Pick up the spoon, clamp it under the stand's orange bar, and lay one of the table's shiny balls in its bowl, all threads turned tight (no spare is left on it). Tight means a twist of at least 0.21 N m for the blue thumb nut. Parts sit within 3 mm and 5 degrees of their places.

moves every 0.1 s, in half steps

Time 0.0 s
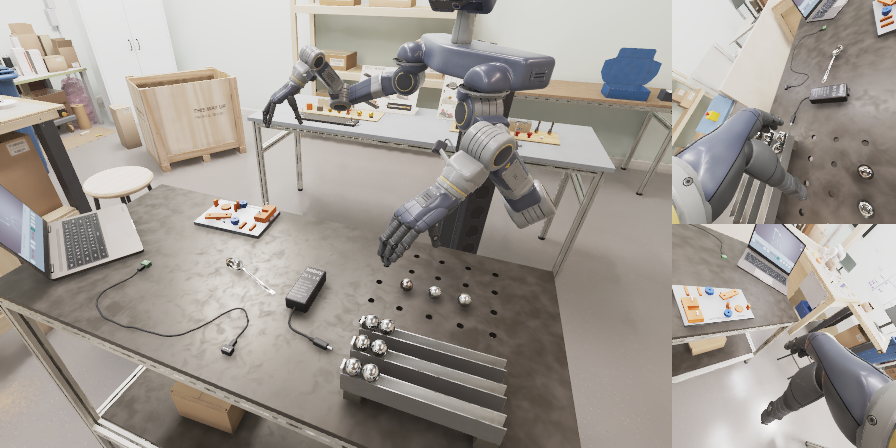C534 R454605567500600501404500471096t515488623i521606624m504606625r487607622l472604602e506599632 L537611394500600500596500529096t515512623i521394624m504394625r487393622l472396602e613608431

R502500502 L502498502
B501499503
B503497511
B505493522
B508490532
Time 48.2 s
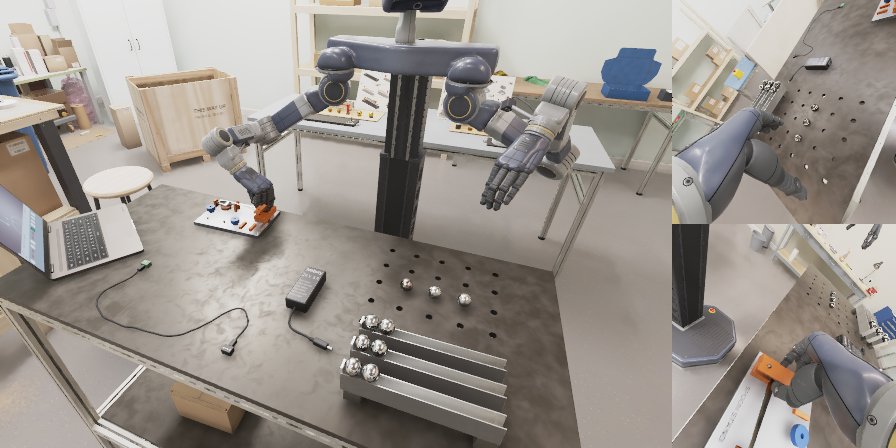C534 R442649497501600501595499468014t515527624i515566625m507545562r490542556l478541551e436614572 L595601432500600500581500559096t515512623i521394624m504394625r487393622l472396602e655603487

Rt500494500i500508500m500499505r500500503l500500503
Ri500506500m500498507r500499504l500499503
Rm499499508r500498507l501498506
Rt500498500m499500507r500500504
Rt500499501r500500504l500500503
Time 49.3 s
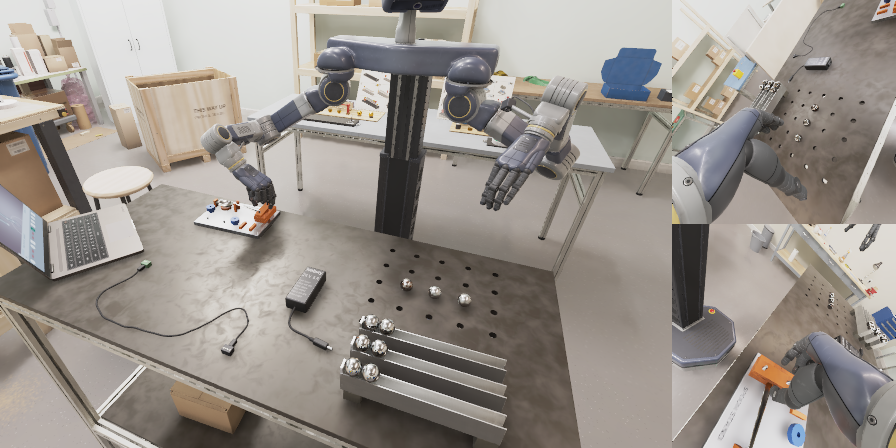C534 R442646497501600501595499468023t515521625i515573625m506544574r490540566l478540559e436613572 L595601432500600500581500559096t515512623i521394624m504394625r487393622l472396602e655603487

R488460493500520500500e490482503
R477472486500536500500
R467486482500550500500
R461498477500558502500
R459504477500560502500
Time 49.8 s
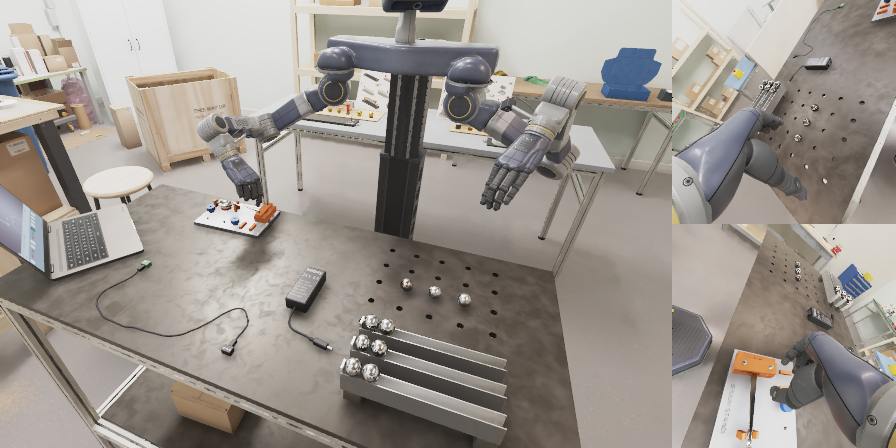C534 R434641492501600501573500432023t515521625i515573625m506544574r490540566l478540559e436612574 L595601432500600500581500559096t515512623i521394624m504394625r487393622l472396602e655603487

R459504477498560500500e509508517
R461502477498558500500
R465502480500554502500
R471500482500546502500
R477500486498538502500
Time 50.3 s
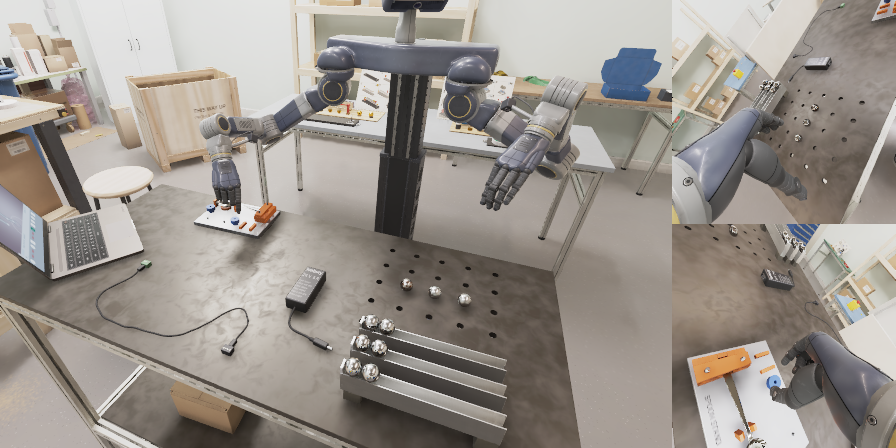C534 R425642486501600501535500406023t515521625i515573625m506544574r490540566l478540559e438614577 L595601432500600500580500559096t515512623i521394624m504394625r487393622l472396602e655603487

R483500491498528502500
R488500495500518500500
R494500498500510500500
hold
hold
hold
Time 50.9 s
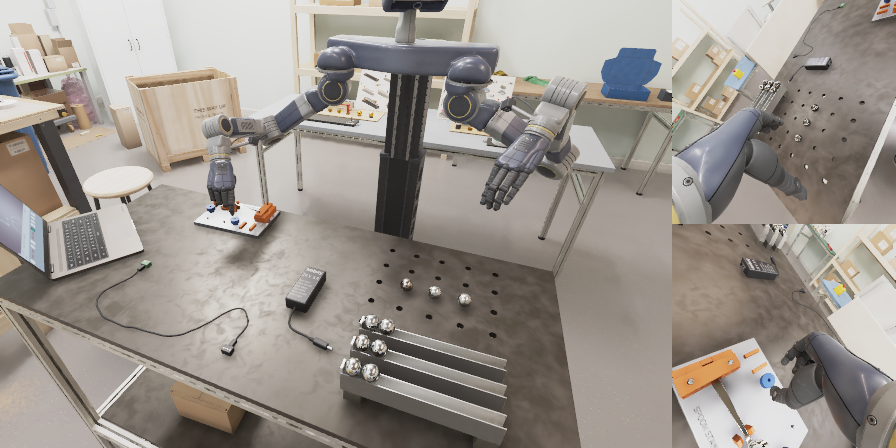C534 R422642484501600500520500402023t515521625i515573625m506544574r490540566l478540559e439616577 L595601432500600500581500559096t515512623i521394624m504394625r487393622l472396602e655603487

R500522502500502502500
R498542502500506502500e514516507
R498544502e512516507
R500536502e510514503
R500526502
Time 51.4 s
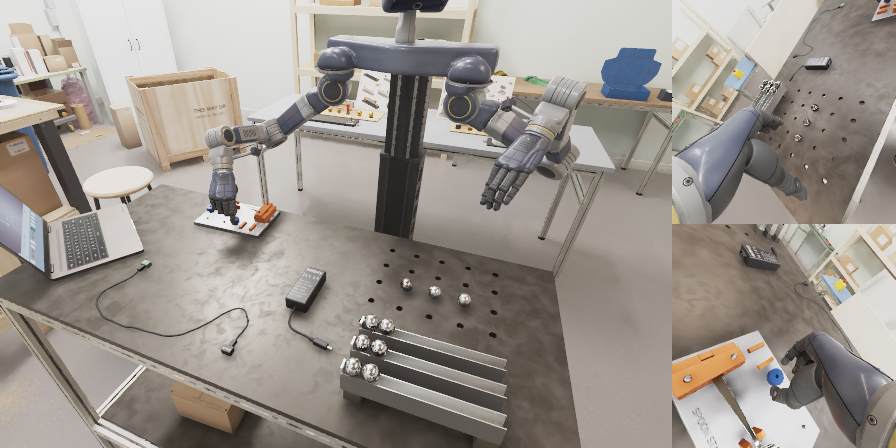C534 R422651484500600500517500401023t515521625i515573625m506544574r490540566l478540559e441619579 L595601432500600500581500559096t515512623i521394624m504394625r487393622l472396602e655603487

R500518502
R500512502
hold
R502500502
hold
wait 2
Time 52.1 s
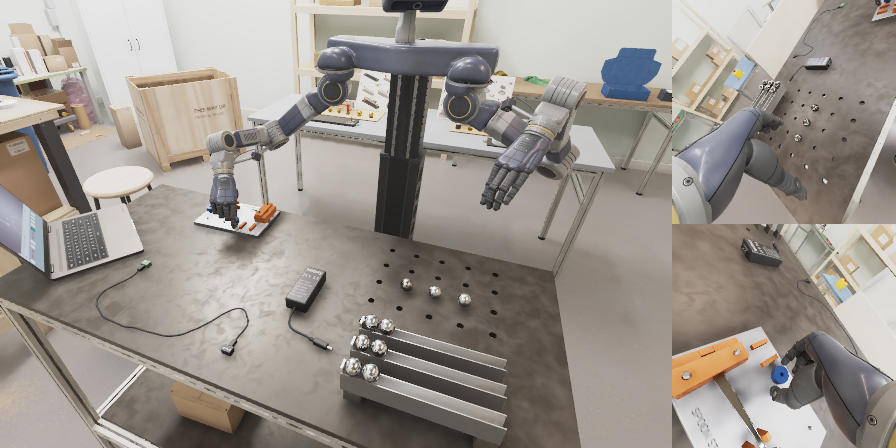C534 R422654484500600500517500401023t515521625i515573625m506544574r490540566l478540559e442620579 L595601432500600500581500559096t515512623i521394624m504394625r487393622l472396602e655603487

R504498502t500506500i500492500
R506498504i500490500
Rt500506500i500495500
R502500502t500505500i500496500
Rt500504499i500496499
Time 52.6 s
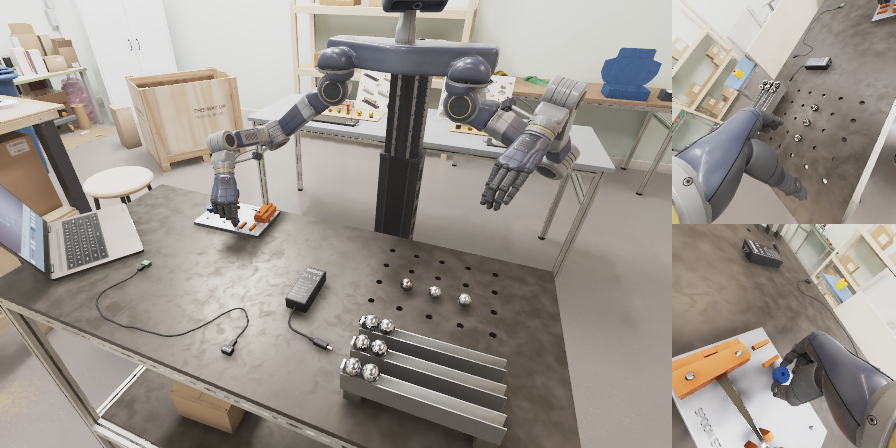C534 R422654484500600500517500401013t515527625i515566626m506544574r490540566l478540559e443621579 L595601432500600500581500559096t515512623i521394624m504394625r487393622l472396602e655603487

Rt501509498i501490498m500500498r500500498l500500498
Rt501514496i502486496m500500497r500500497
Rt501514496m500500497l501500497
Rt501515496i502486496m500500497r500500497
R502494502m500500497r500500497l501501498
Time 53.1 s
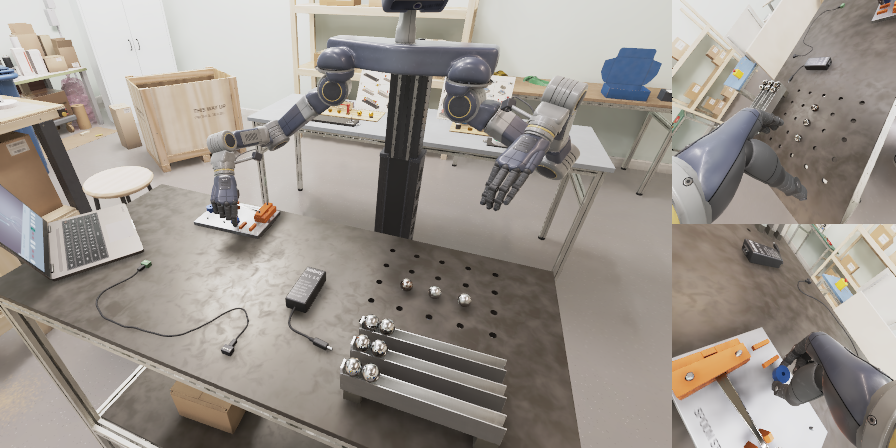C534 R422654484500600500517500402010t515529624i516564625m506544571r490540563l479540556e443621579 L595601432500600500581500559096t515512623i521394624m504394625r487393622l472396602e655603487

R502476502m500500497l501501498
R504456502498494500500m500500497r500500497l500500498
R514458507498474500500t501514496m500500497l500500498
R525470512500456500500
R533480514500446500500t501513496i502487496m500500497r500501498l500501498e481476487
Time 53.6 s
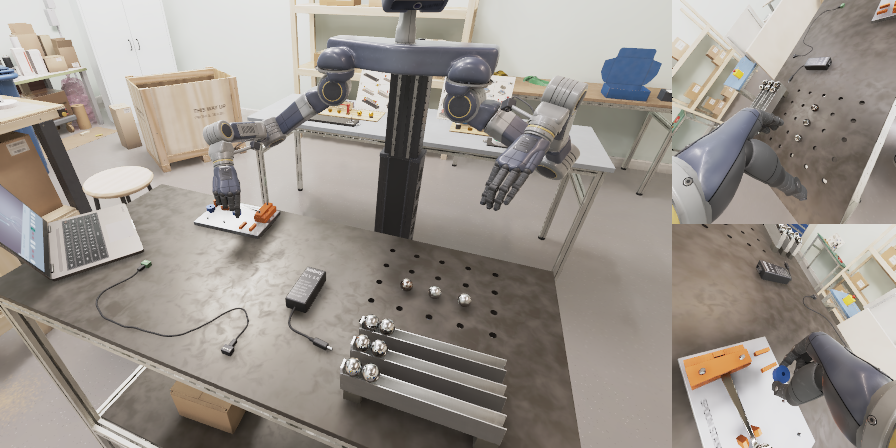C534 R426646485500600500535500406010t515529624i515564625m506544566r490540559l479540553e439617578 L595601432500600500581500559096t515512623i521394624m504394625r487393622l472396602e655603487

R537486514500440500500m500500497e479476481
R537490514500438500500r500501498l500501498e482478475
R537488514500438500500m500501498r499501499e482478471
R535488514500440500500t501514497i502486496l500501499e484478469
R535490514500444498500t501514496r500501499e486482469
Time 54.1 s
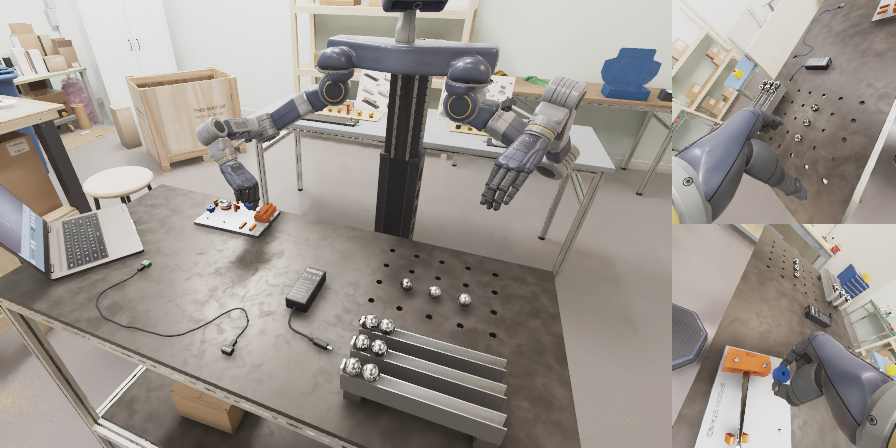C534 R435643489500600499580500440011t515529624i516564625m506545563r490541557l478542551e435611572 L595601432500600500581500559096t515512623i521394624m504394625r487393622l472396602e655603487

R529492512500452498500r500502499
R523496510500462500500
R516504507500476500500
R508512505500488500500
R502510504
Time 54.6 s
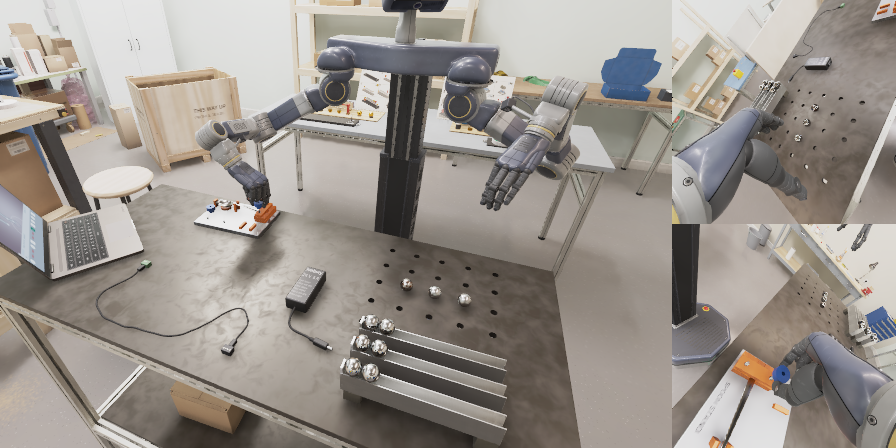C534 R441643490501600499595499468011t515529624i516564625m506545563r490543556l478542551e433609567 L595601432500600500581500559096t515512623i521394624m504394625r487393622l472396602e655603487

R502504504502498500500
R500502502t501513497
R500500502500500500500
hold
Rt501513497i501487496
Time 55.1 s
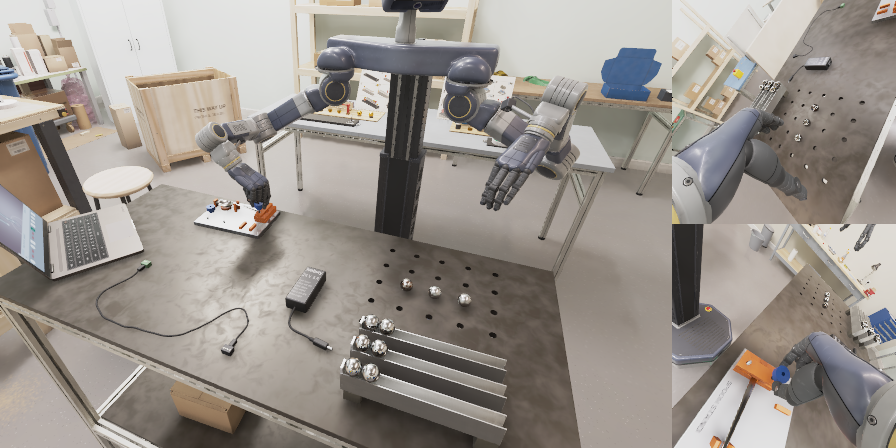C534 R441644491501600500595499469011t515528624i516564625m506545563r490543556l478542551e434610567 L595601432500600500581500559096t515512623i521394624m504394625r487393622l472396602e655603487

Rt501512497i501488497
R500502502t501511497i501489497
R498504502500502500500
R498504502t501510497i502490497
R500504502t501509498
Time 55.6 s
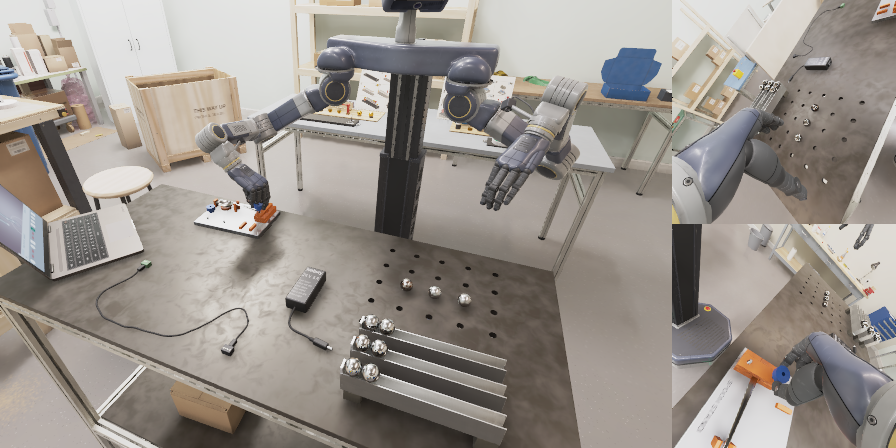C534 R440644491501600500595499468011t515528624i515564625m506545563r490543556l478542551e434610567 L595601432500600500581500559096t515512623i521394624m504394625r487393622l472396602e655603487

R500506502i501491497
R500506502t501511497i501489497
R500506502t501514496i502487496
R500506502i502486496
R500504502t501514496
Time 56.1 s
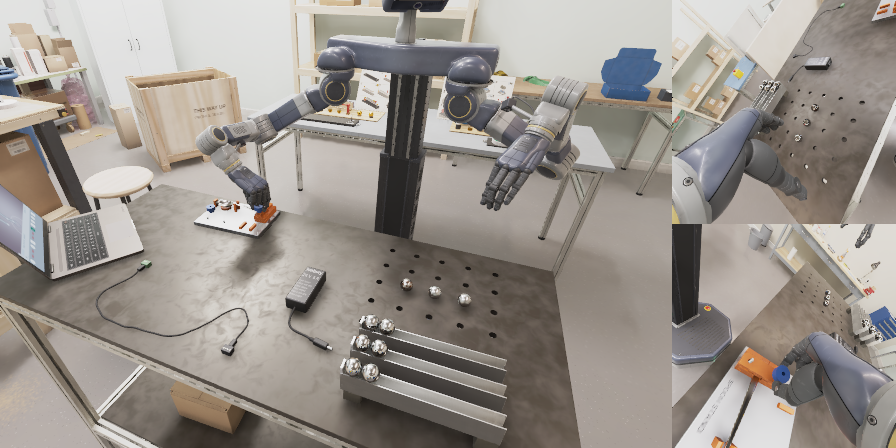C534 R440646491501600500595499468011t515529624i515565625m506545563r490543556l478542551e434611567 L595601432500600500580500559096t515512623i521394624m504394625r487393622l472396602e655603487

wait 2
Rt500507498i501492498
Rt501500500i500499500
Rt500498500i500502500
Rt500497500i500503500
Rt500496500i500504500
hold
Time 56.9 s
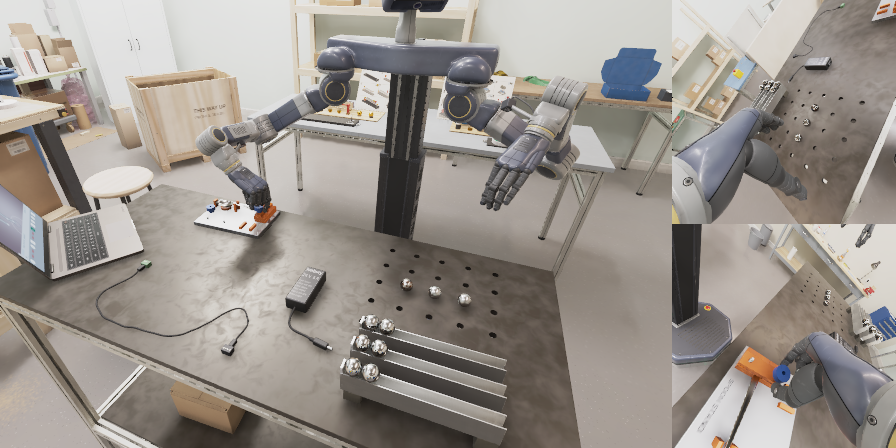C534 R440647491501600500595499468017t515525624i515569625m506545563r490543556l478542551e434611567 L595601432500600500581500559096t515512623i521394624m504394625r487393622l472396602e655603487

Rm500500502r500499501l500499501
Rt500499500m500499506r500499502
R503496508m500498507r500498506l501498505
R509494521m500499507r500499504l500499503
R504494526500500502500m500498504r500497504l501498506
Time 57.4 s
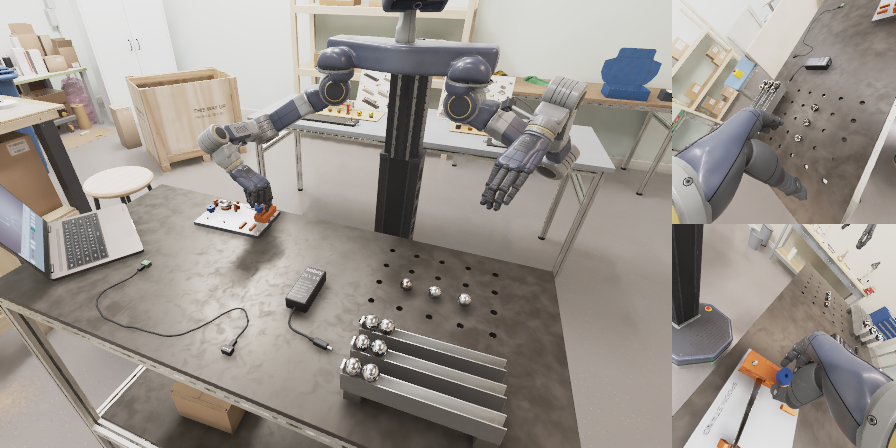C534 R441646493500600500595500468018t515524624i515570626m506543570r490541561l478540555e435611569 L595601432500600500581500559096t515512623i521394624m504394625r487393622l472396602e655603487

R488496523m500499503r500499505
R480498507m500500502l501499504e492488499
R483500483e487482477
R482500469m500501501
R468500466m500501502r500500501
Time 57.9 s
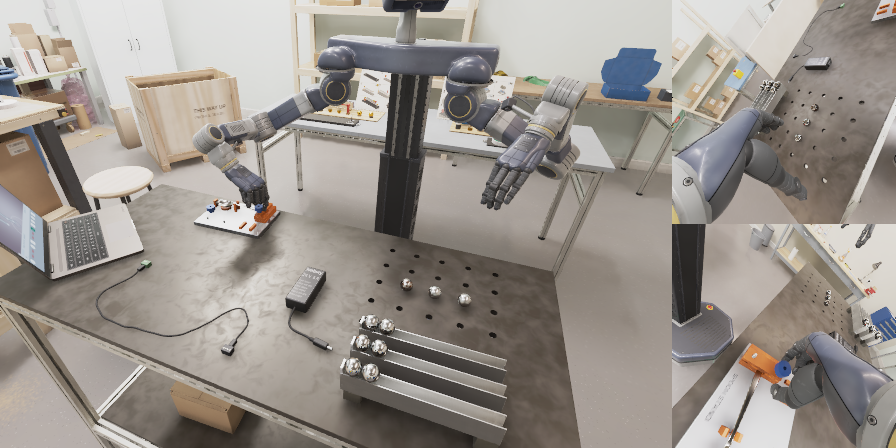C534 R437645491500600500595500468021t515524624i515577626m506543573r490540565l479539559e433609567 L596601433500600500580500559096t515512623i521394624m504394625r487393622l472396602e655603487

R486502469i500492499
R532502474i501490498
R553498493i500494499
R539496521i499500500
R526498536e506510532
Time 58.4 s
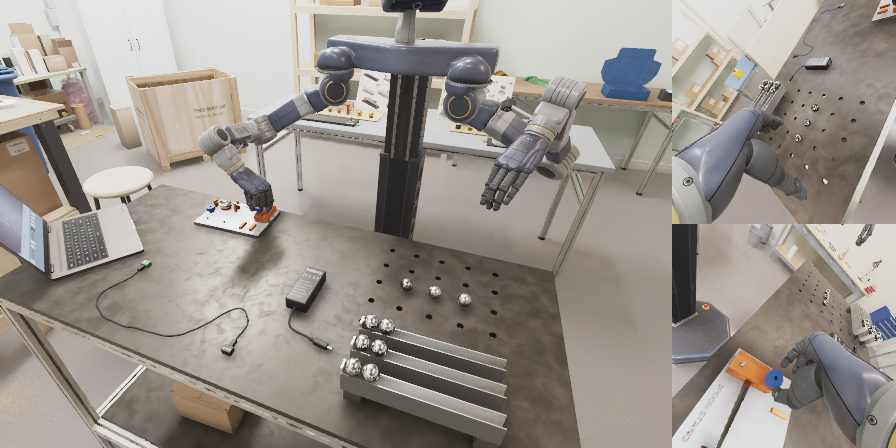C534 R443646489499600500595501467022t511519624i515569625m506543574r490540566l479539559e434611565 L595601432500600500581500559096t515512623i521394624m504394625r487393622l472396602e655603487

R534500536i500502500
R514500533t506507500
R470500528t506512499
R449498511t503509499
R463500486t500502500
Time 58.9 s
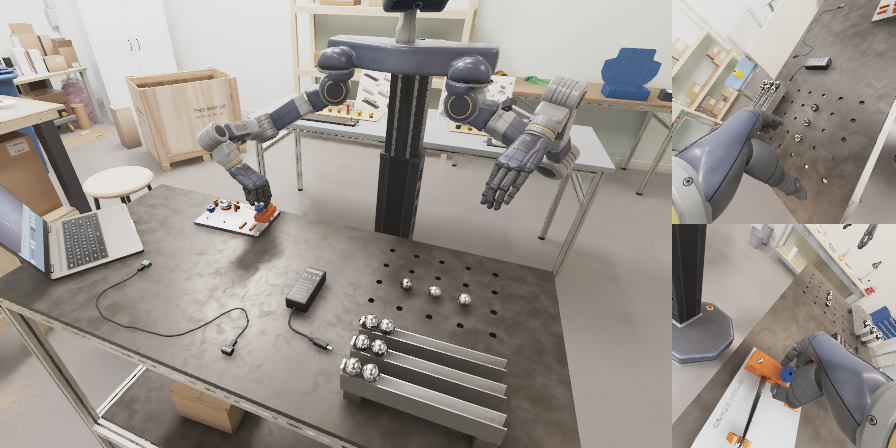C534 R439646494500600500595500468017t516525624i515572625m506543574r490540566l479539559e435611571 L596601433500600500580500559096t515512623i521394624m504394625r487393622l472396602e655603487

R476500470t499499500
R468500468
R486500471i500493500e492484473
R532500476i500490499e499498484
R555500492i500494500
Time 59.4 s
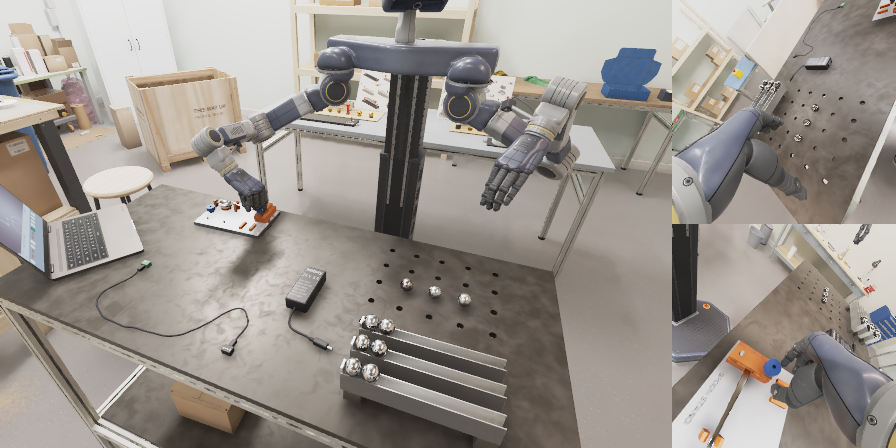C534 R440646486500600500595500468017t515524624i515569625m506543574r490540566l479539559e433608563 L595601432500600500581500559096t515512623i521394624m504394625r487393622l472396602e655603487

R539498519i500499500
R526498534i500501500
R532500536
R514500535t507507500i500501500
R472498530t508513500
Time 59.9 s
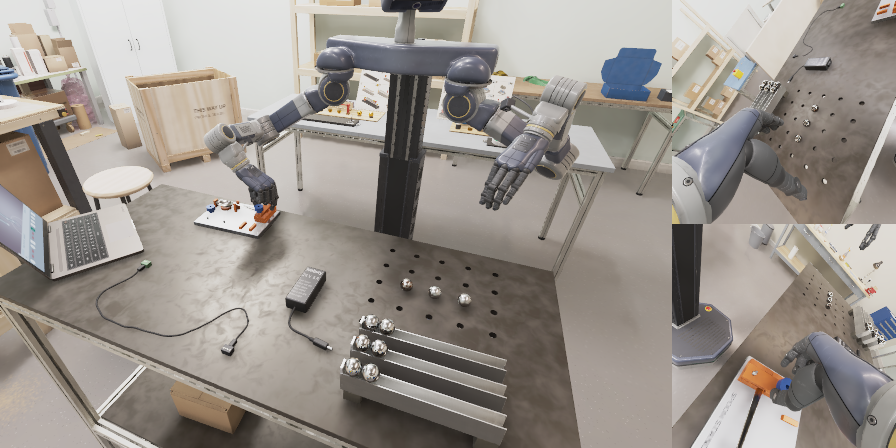C534 R444646494500600500595500468021t515521624i515570625m506543575r490540566l479539559e435613570 L595601433500600500581500559096t515512623i521394624m504394625r487393622l472396602e655603487

R451498513t505510499e488480499
R463500486t500502500
R474502470t498498500
R466500466
R486500471i500493499
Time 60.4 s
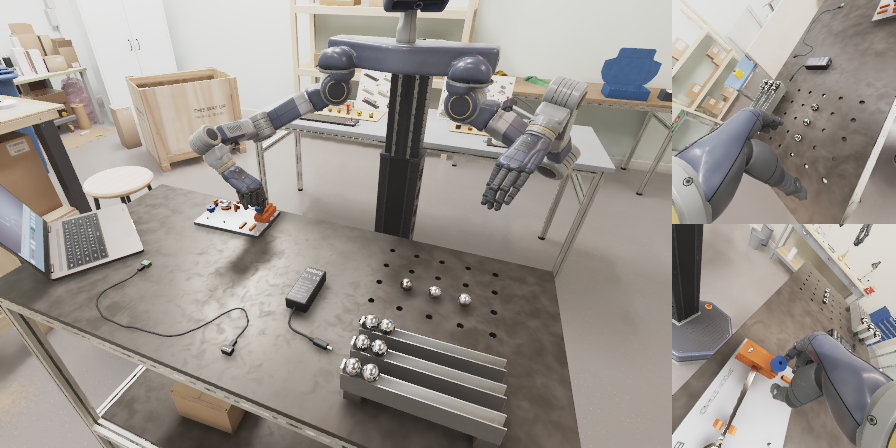C534 R435646489500600500595500468021t515524624i515576626m506543574r490540566l479539559e433608565 L596601432500600500580500559096t515512623i521394624m504394625r487393622l472396602e655603487

R532502476i500490499
R555500494
R541498519i500499500e507512520
R526498534i500501500e506508530
R532498536t504503500
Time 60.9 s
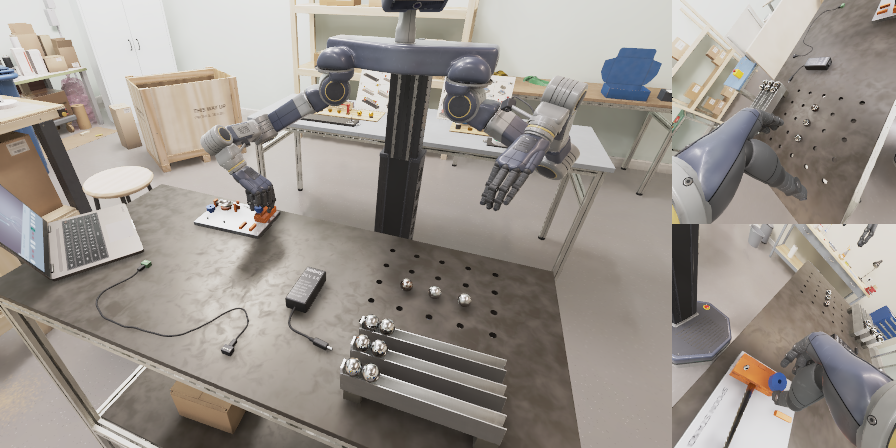C534 R444646490499600500595501467026t509515625i515569625m506543574r490540566l479539559e434611567 L595601432500600500581500559096t515512623i521394624m504394625r487393622l472396602e655603487

R514500533t507508500i500501500
R470500530t508513499
R449498513t504510499
R463498486t500502500
R476500468t498498500
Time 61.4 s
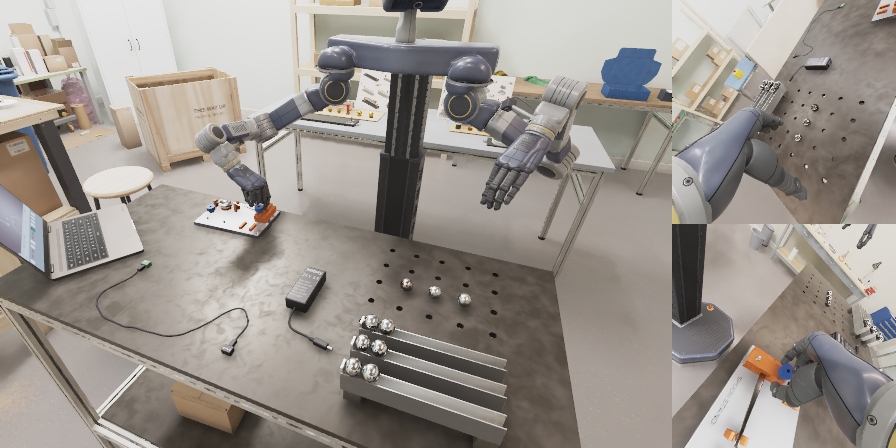C534 R438646493500600500595500468018t517526624i516575626m506543574r490540566l479539559e434610569 L596601433500600500580500559096t515512623i521394624m504394625r487393622l472396602e655603487

R468500466
R486500471i499493499e490484473
R532502476i500491499e499500486
R553500493
R539498521i500499500
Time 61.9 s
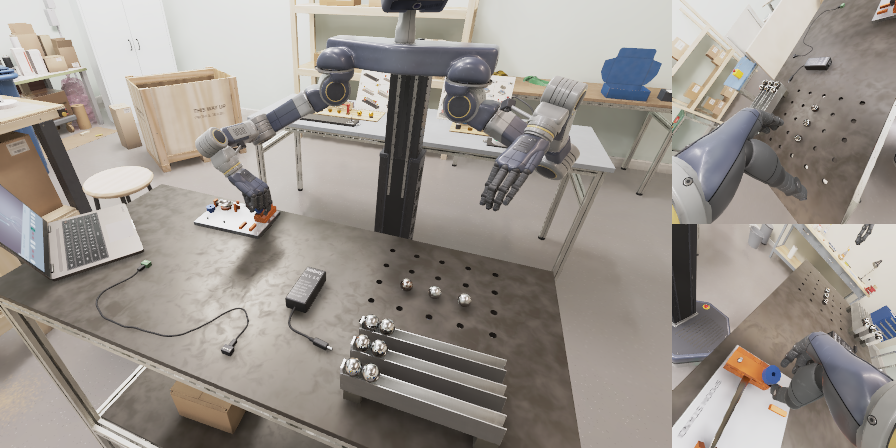C534 R442646487500600500595500468019t514522624i515569625m506543574r490540566l479539559e433609564 L595601432500600500581500559096t515512623i521394624m504394625r487393622l472396602e655603487

R528498534i500501500
R532498536
R514500533t507508500
R470500530t507513499
R449498513t504510499e488480499
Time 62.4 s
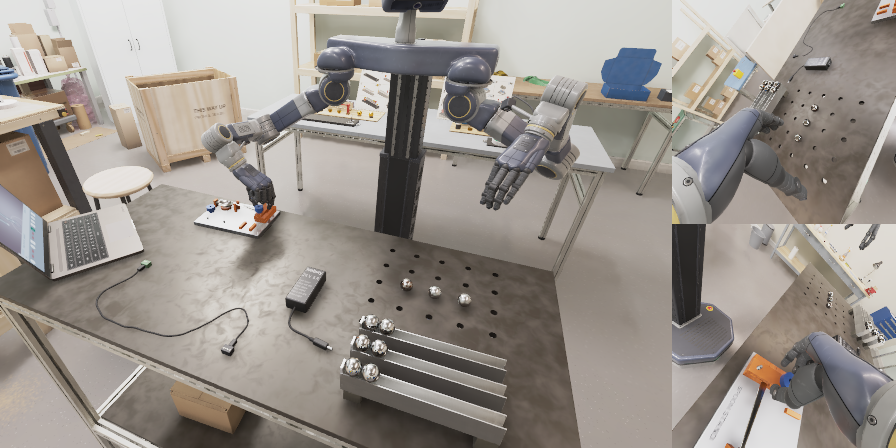C534 R442646495500600500595500468019t516523624i515570625m506543574r490540566l479539559e435612571 L595601433500600500581500559096t515512623i521394624m504394625r487393622l472396602e655603487

R463498486t500502500
R476500468t499498500
R468500466t498497501
R486502471i499493499
R532502476t499499500i500490499 L498498502
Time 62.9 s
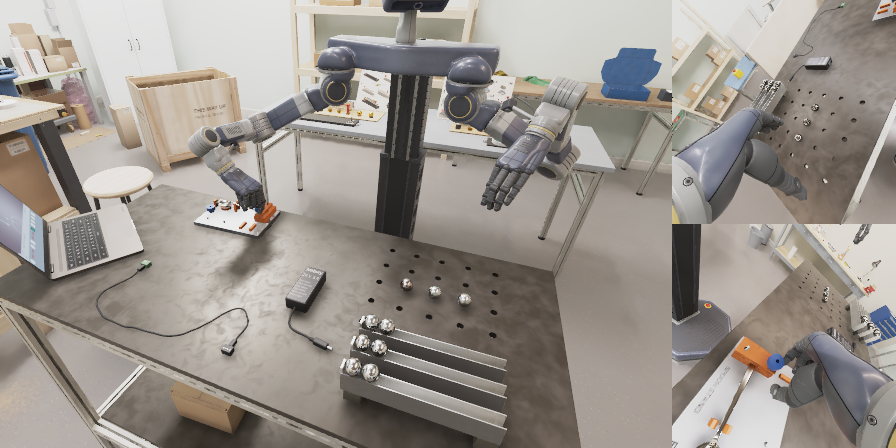C534 R436646488500600500595500468020t515523625i515574625m506543574r490540566l479539559e433608564 L596602432500600500580500559096t515512623i521394624m504394625r487393622l472396602e655603487

R555500494
R539498521i501499501e507510520
R526496534i500501500e506508530
R532498534i500502500e510514531
R514500533t507507500
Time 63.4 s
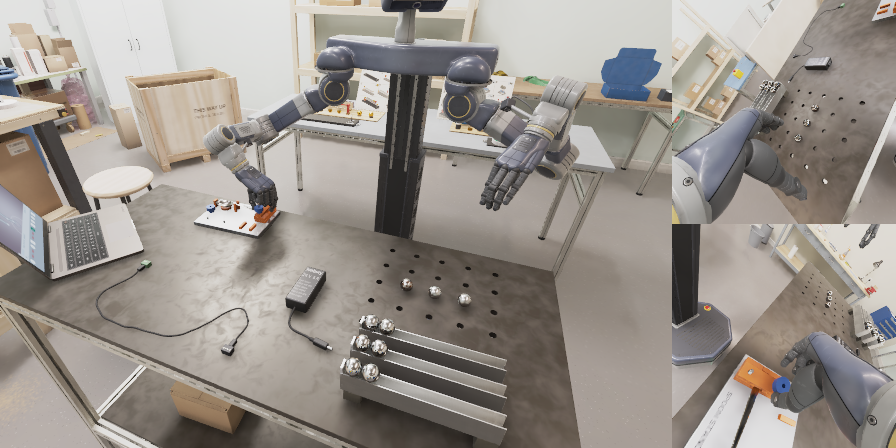C534 R445646492499600500595501468028t512514625i515570625m506543574r490540566l479539559e435612569 L595601432500600500581500559096t515512623i521394624m504394625r487393622l472396602e655603487

R470498530t507513499
R449498513t504510499
R463500486t500502500
R476502468t499499500
R468500466t498497501i499497500
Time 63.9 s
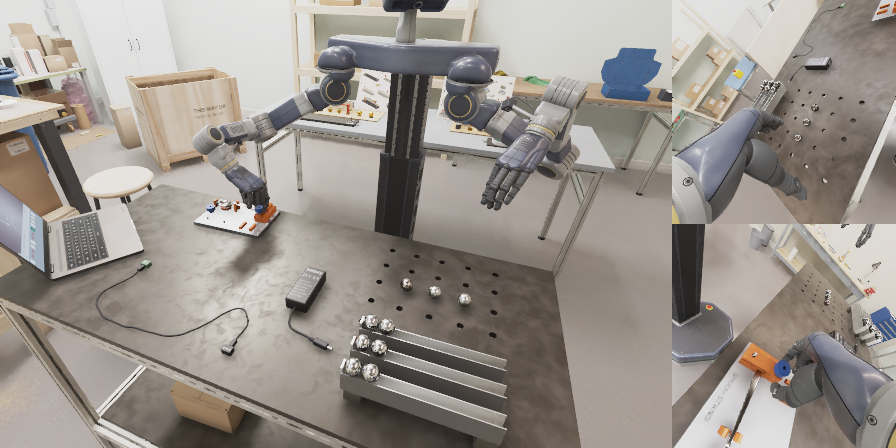C534 R437646491500600500595500468020t516525624i515577626m506543574r490540566l479539559e434610567 L596601432500600500580500559096t515512623i521394624m504394625r487393622l472396602e655603487

R483500481i500493499
R524502506t499499500i500490499e501504510
R541500517i501491499
R527498514
Ri500498500
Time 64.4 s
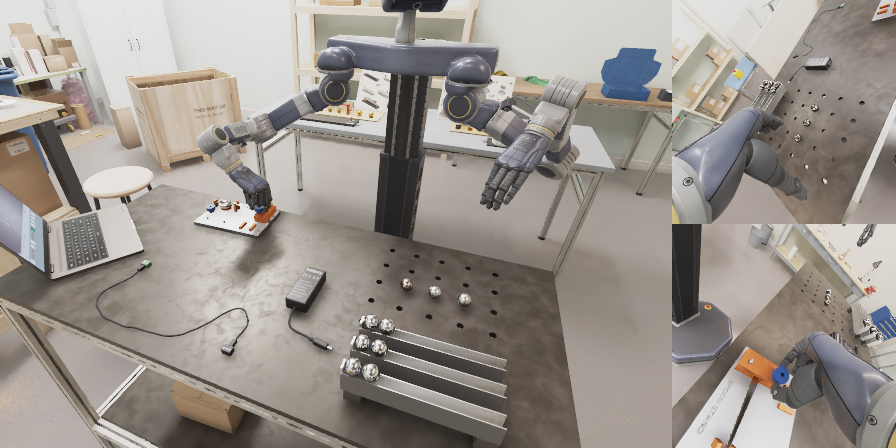C534 R441646491500600500595500468017t515523624i515567625m506543574r490540566l479539559e434610567 L595601433500600499581500559096t515512623i521394624m504394625r487393622l472396602e655603487

Ri500502500
Ri500503500
R500498500
hold
R503498510
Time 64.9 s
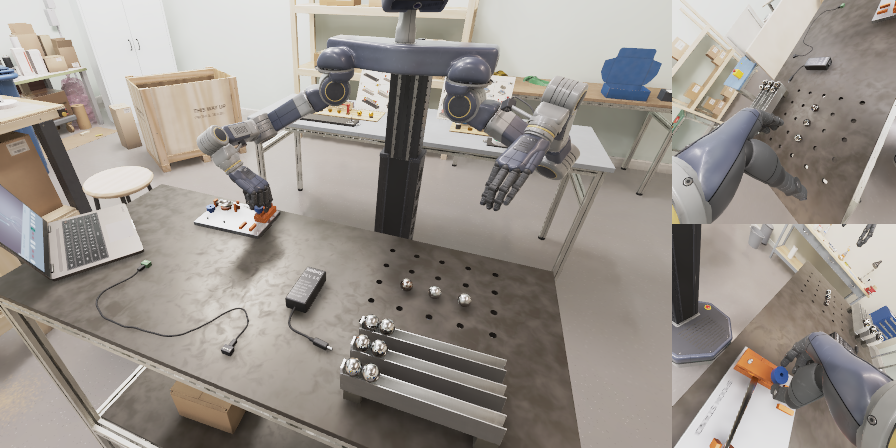C534 R441646490500600500595500468018t515523624i516570625m506543574r490540566l479539559e434610567 L595601432500600500581500559096t515512623i521394624m504394625r487393622l472396602e655603487

R505496520500498500500
R498496526
R486498523
R480500507
R483500483
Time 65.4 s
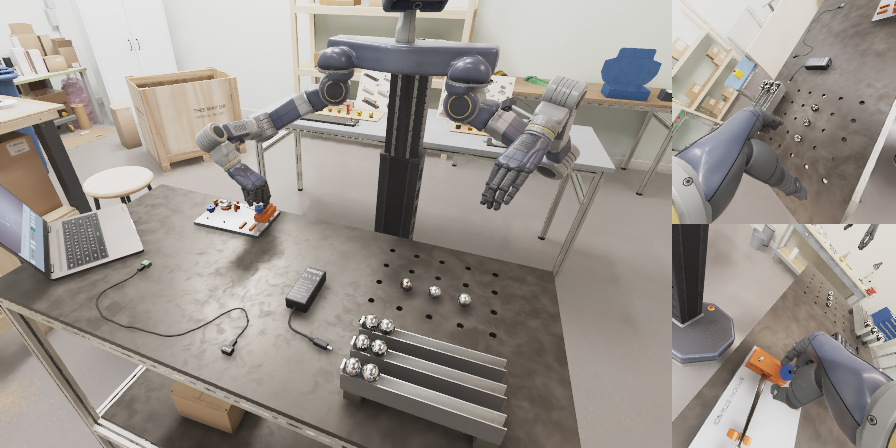C534 R439646494500600500595500469019t515523624i516572625m506543574r490540566l479539559e434610570 L595601432500600500581500559096t515512623i521394624m504394625r487393622l472396602e655603487

R480500469
R468500466i499497500
R486500469i499492500
R532500474i500490499e501500484
R553500493e506510502
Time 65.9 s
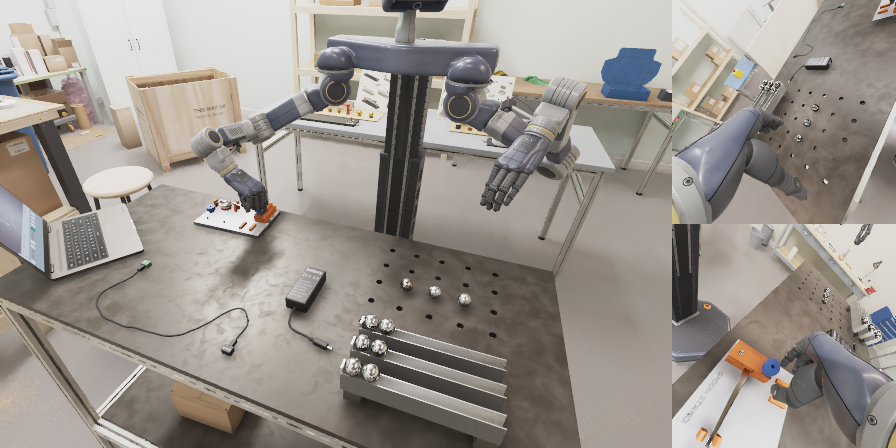C534 R440646486500600501595500469018t515523624i515569625m506543574r490540566l479539559e433608563 L595601432500600500581500559096t515512623i521394624m504394625r487393622l472396602e655603487

R539498521498500500500i500499500e507514520
R526498534i500502500
R532498536
R514498533t507506500i500501500
R470500530t508512499
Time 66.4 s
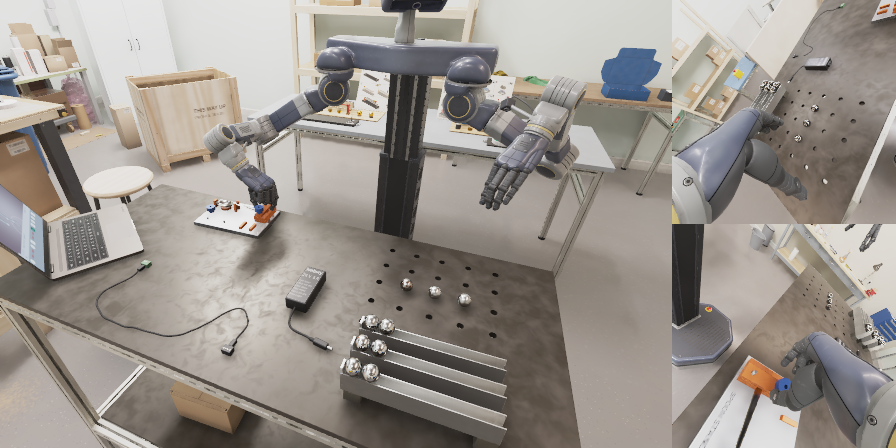C534 R444646494500600499595500469022t514520625i515570625m506543574r490540566l479539559e435612570 L595601432500600500581500559096t515512623i521394624m504394625r487393622l472396602e655603487

R449500513t505511499
R465500486t501503500
R476500468t499499500
R466500466e486476465
R486500471t498498500i499492499
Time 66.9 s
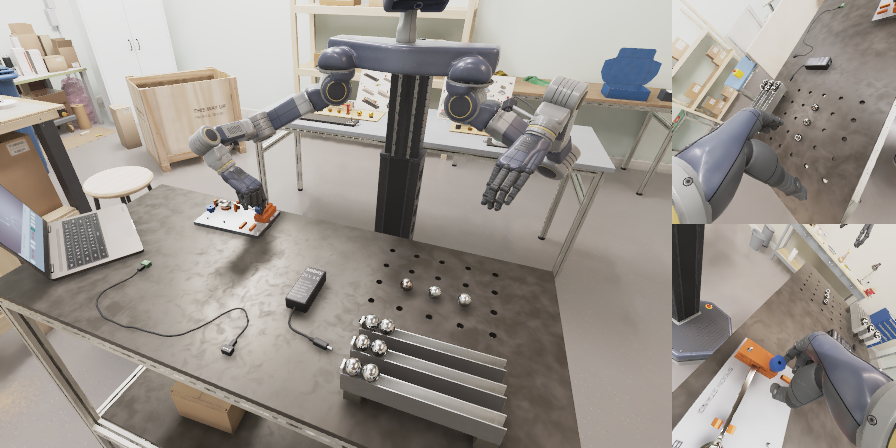C534 R435646488501600500595499469021t516524624i515576626m506543574r490540566l479539559e433608565 L596601432500600500580500559096t515512623i521394624m504394625r487393622l472396602e655603487

R532500476i500490499
R555500494
R539498521i500499500
R526498534i500502500
R532498534e508510531
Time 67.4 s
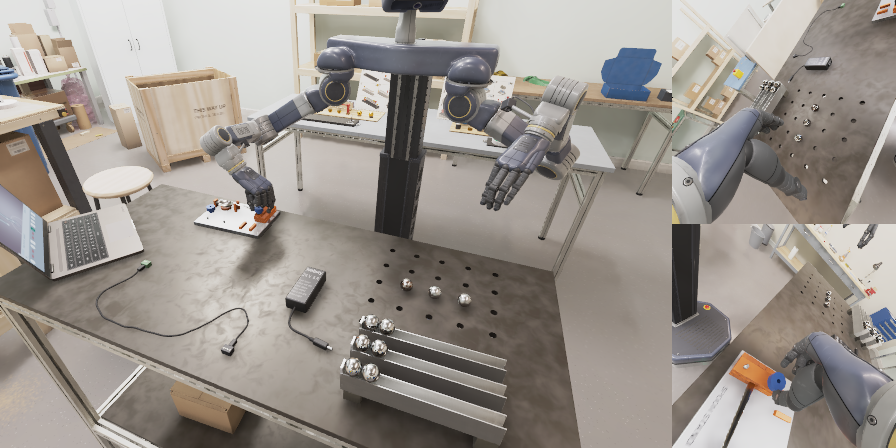C534 R444646490500600499595500468026t509515624i515569625m506543574r490540566l479539559e434611567 L595601432500600500580500559096t515512623i521394624m504394625r487393622l472396602e655603487

R514498533t507507500
R470500530t508513499
R449500513t505511499
R463498486t501502500
R476500468t499499500
